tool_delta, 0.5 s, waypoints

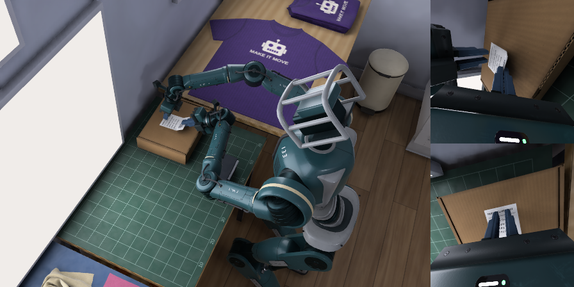R -116 1484 1280, -20 97 10, 38 -1 92, 13. L -37 1492 1246, -77 57 30, 52 82 -22, 0. Base. Camera 1579, 5 79 61, 100 -6 0

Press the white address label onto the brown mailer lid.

R498498510 L500501501500500500501
